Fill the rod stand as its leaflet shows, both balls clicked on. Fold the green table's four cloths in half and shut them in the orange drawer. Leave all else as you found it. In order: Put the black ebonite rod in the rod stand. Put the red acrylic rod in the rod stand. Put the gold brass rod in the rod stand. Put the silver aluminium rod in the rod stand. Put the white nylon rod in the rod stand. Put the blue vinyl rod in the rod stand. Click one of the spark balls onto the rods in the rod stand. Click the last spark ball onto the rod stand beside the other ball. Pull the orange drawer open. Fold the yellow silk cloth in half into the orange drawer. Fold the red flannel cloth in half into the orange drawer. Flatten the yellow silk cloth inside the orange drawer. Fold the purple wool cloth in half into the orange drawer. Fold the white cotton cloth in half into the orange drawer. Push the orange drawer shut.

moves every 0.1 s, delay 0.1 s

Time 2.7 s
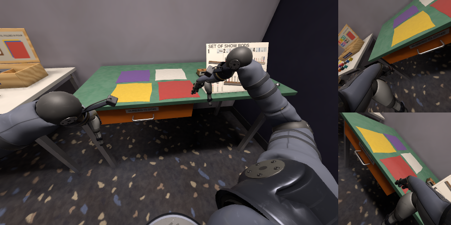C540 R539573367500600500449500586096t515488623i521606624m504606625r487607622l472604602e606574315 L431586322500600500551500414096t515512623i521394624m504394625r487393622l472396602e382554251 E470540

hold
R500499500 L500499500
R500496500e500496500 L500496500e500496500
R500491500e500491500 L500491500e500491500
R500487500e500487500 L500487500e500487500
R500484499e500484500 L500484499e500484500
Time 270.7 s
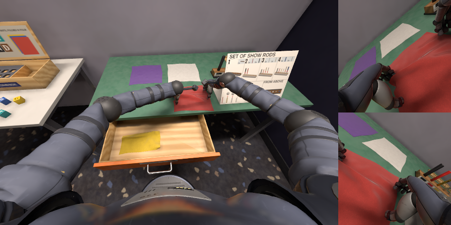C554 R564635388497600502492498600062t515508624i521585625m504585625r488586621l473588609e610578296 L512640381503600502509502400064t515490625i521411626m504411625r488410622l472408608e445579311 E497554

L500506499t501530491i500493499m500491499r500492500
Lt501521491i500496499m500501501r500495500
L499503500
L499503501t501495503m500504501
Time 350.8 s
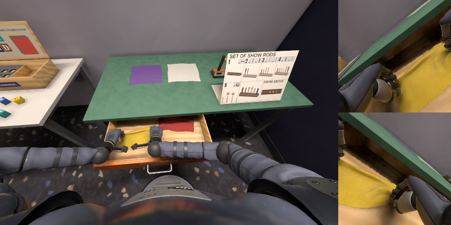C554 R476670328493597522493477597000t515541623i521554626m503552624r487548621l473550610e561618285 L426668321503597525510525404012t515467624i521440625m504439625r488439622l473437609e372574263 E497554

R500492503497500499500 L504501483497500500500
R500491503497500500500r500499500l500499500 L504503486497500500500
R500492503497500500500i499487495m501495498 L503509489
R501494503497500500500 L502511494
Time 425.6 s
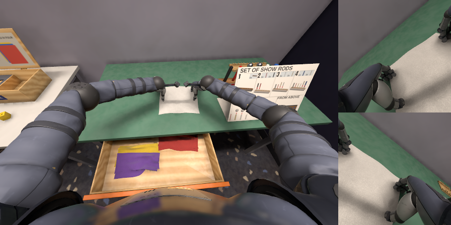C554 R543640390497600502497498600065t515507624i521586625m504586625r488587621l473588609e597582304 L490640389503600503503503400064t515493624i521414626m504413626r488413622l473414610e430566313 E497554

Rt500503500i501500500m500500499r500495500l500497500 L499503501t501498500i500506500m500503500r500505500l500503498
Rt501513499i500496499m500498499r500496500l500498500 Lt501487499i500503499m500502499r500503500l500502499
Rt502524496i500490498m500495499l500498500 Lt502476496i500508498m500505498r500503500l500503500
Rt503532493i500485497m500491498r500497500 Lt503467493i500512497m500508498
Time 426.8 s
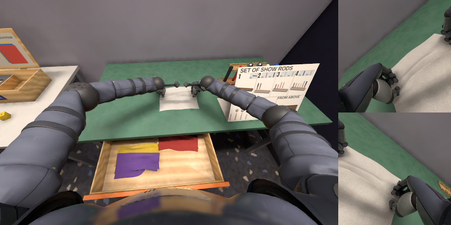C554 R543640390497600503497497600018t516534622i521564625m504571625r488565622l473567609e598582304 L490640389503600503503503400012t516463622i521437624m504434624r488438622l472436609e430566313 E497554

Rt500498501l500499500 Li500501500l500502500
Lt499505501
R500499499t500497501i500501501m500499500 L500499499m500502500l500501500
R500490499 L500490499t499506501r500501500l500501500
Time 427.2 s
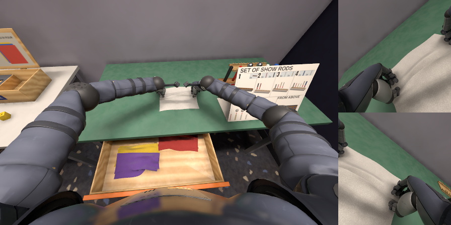C554 R543640390497600503497497600021t516532623i521565625m504570625r488564621l473566609e598582304 L490640389503600503503503400012t516464622i521437625m504436625r488441622l472438609e430566313 E497554

R500484500 L500484500i500499500
R500487500t499491501i500506500m500503500r500509500l500509500 L500487500t500509501i500494500m500493500r500489500l500491500
Rt500490501i500507500r500510500l500510500 Lt500511501i500490500m500489500r500489499l501488500
R500499500t500492500i500506500m500503500 Ll501489500
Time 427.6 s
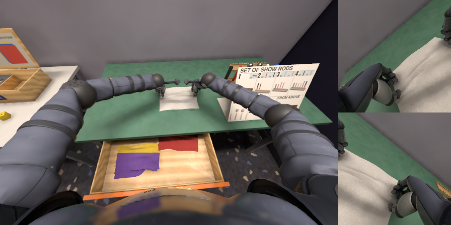C554 R543635390497600503497497600030t515526624i521569625m504571625r488568622l473571609e598581304 L490635388503600503503503400024t515473624i521433625m504434625r488435622l472434609e429564313 E497554

Lr500493500l500493500
hold
Rt500499500i500501500m500501500r500501500l500501500 Lt500501500i500499500l500497500
R500498500t500491500i500509500m500509500r500510500l500508500 L500497498t500510500i500491500m500491500r500490500l500491500
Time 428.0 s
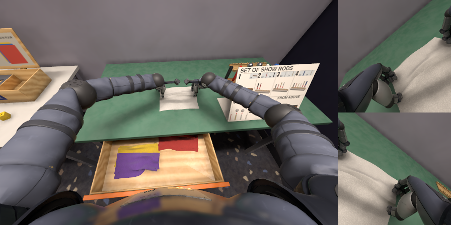C554 R543635390497600502497497600038t515520624i521573626m504573625r488574622l473575609e599581304 L490635388503600503503503400038t515479624i521427625m504427625r488427622l472425609e429564313 E497554

R500495500t500489500i500511500m500511500r500511500l500511500 L500494497t500511500i500489500m500489500r500489500l500489500
R500492500 L500492496
R500491500 L500492495
R500492500 L500492495
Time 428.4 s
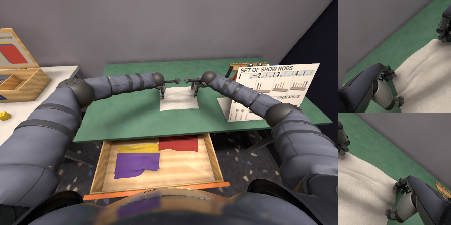C554 R542633390497600502497497600059t515510624i521584626m504584625r488584622l473586609e599580304 L490633387503600503503503400058t515490624i521416625m504416625r488416622l472414609e428562313 E497554

R500492500 L500493495e496492500
R500494500 L501495497
L501497499
hold
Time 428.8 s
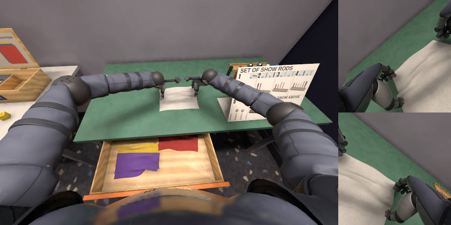C554 R543630390497600503497497600060t515509624i521584626m504584625r488584622l473587609e599579304 L490630385503600503503503400060t515490624i521416625m504416625r488416622l472413609e426560313 E497554

hold
R499503500500498500500t500502500i500499500m500499500r500498500l500498500 L500502497500499500500t500498500i500502500m500501500r500502500l500502500
R498506499500497500500t500505500 L499505494500498500500m500502500
R498509499500496500500t500510500i500496500m500498500 L499508492500497500500
R499510500500495500500t500500501i500499500 L499509492500497500500
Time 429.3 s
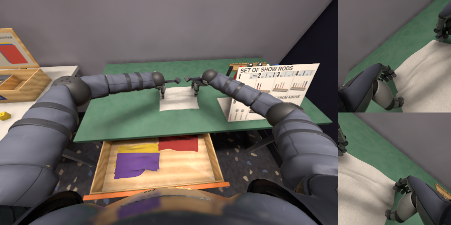C554 R542632390497600502494497600058t515511624i521584626m504584625r488583622l473585609e599579304 L490631384503600503505503400057t515489624i521417625m504417625r488417622l472415609e426560313 E497554

R499511500t500497500 L500511494500498500500
R500512500e500501499 L500512497500498500500
R500511499 L500512499
R500509500 L500511499
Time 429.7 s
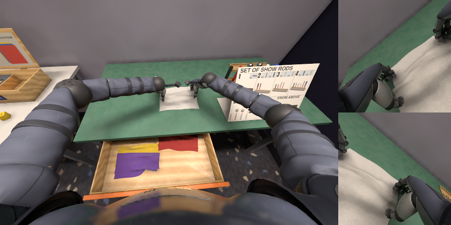C554 R542636390497600502490498599056t515512624i521582626m504582625r488583622l473585609e599580304 L490636382503600503508503400056t515489624i521418625m504418625r488417622l472415609e426563313 E497554

R500508500 L500509499
R500506500 L500506500
L500503500
L500501500
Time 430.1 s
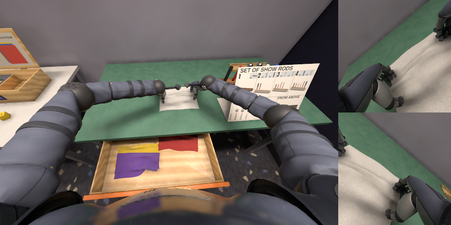C554 R542640390497600502490497599056t515511624i521582626m504582625r488583622l473585609e598581303 L490640382503600503509503400056t515489624i521418625m504418625r488417622l472415609e427565312 E497554

hold
hold
Rt500509500i500492500m500492500r500492500l500491500 Lt500492500i500508500m500508500r500508500l500508500
Rt500512500i500488500m500488500r500488500l500488500 Lt500488500i500512500m500512500r500512500l500512500
R500501500t500512500i500488500m500488500r500488500l500488500 Li500512500m500511500r500512500l500511500
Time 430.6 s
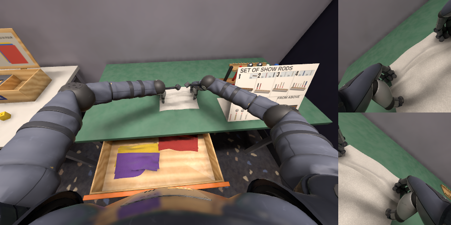C554 R542640390497600502490498599049t515514624i521578626m504578625r488578622l473579609e598581304 L490640382503600503509503400049t515487624i521422625m504422625r488422622l472420609e427566312 E497554

Rt500511500i500489500m500489500r500489500 Lt500489500i500511500m500511500r500511500l500510500
Rt500510500i500494500m500495500r500495500l500495500 Lt501490500i500504500m500504500r500505500l500505500
Rt501500500i500498500m500501500r500495500l500494500 Lt500494500i500504500m500504500r500504500l500504500
Rt501509498i500494499m500497500r500493500l500491500 Lt500495499
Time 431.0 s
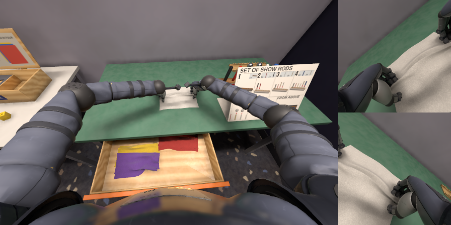C554 R542640390497600502490498599027t514524625i521566626m504566625r488566622l473569609e598582304 L490640382503600503509503400028t515476625i521434625m504433625r488434622l472432609e427566313 E497554

Rt502517495i500489497m500494498r500493500 Lt501495499i500501500m500501500r500505500l500505500
Rt502523493i499487496m500492498 Lt501486497i500505499m500502499
Rt501516495m500494498r500497500l500498500 Lt502480494i500509497m500504498
Rt500506499i500496500m500497500r500498500l500498500 Lt502480494i500510497m500505499r500502500l501502500
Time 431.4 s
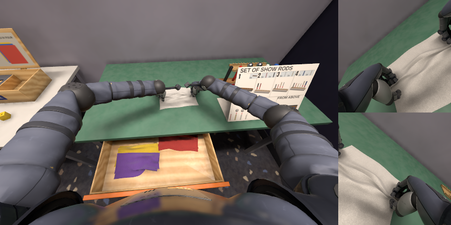C554 R542640390497600502490498599003t516540620i520556623m504560624r488559622l473561609e598582304 L490640382503600503509503400015t515467623i521438625m504436624r488439622l472436609e427566312 E497554

Rt500500501i500498500r500498500l500498500 Lt501491497i500505499r500502500l501502500
Rt500498502i500498500m500499501r500497500l500497500 Lt500499500i500502500r500503500l500503500
Rt499497502r500497500l500496500 Lt500503501i500501500
Rt499496502i500499501r500497500 Lt499504502i500500501m500500501r500502500l500503500
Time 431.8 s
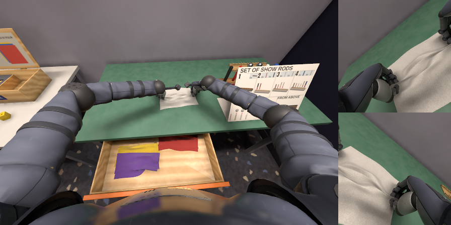C554 R542640390497600502490497599004t516538622i520556624m504559624r488556622l473558609e598582304 L490640382503600503509503400001t516458620i521443624m504440624r488441622l472439609e427566312 E497554

Rm500499500l500497500 Lt499506503i500499501r500502500
Rt500498501r500498500 Lt499505502i500498501
Rt500498501m500498501r500498500l500498500 Lr500502500l500502500
Rr500498500 Lt500502501
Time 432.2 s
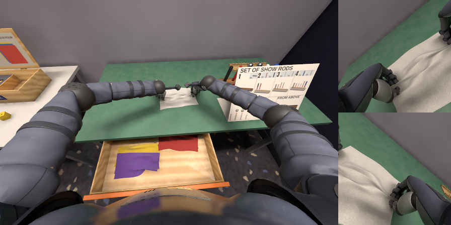C554 R542640390497600502490497599006t515536623i521555625m504558625r488553622l473555609e598582303 L490640382503600503509503400008t515463623i521441625m504440625r488444622l472442609e427566312 E497554

Rt500499500i500499500m500498500r500498500l500498500 Li500501500m500501500
Rt500506498i500495499m500497499r500498500 Lt501495499i500504499m500502500
Rt501514495i500492497m500495498 Lt501487496i499508498m500504499r500501500
Rt502518493i500490496m500494497 Lt502483493i499509497m500506498l500501500
Lt501486494i500508497r500502500
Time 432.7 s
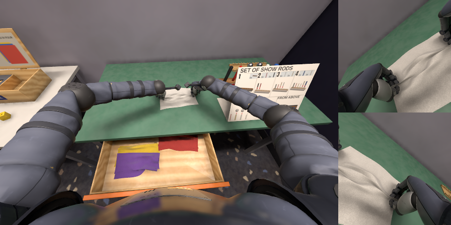C554 R542640390497600502490497599002t516537623i521553625m504555625r488550622l473552609e598582303 L490640382503600503509503400001t516459622i521444624m504442624r488445622l472443609e427566312 E497554

Ri499490496 Lm500504499l500501500
Rt501517493m501495498r500499500l499499500 Ll500501500
Lt501486495i499509497m500504499r500501500l500501500
Ri499489496l500499500 Ll500501500
Lm500505498r500501500l500501500
R500498500t501518494 L500498500t501485494i499510497r500502500l500502500
R500496500m500495498 L500496500
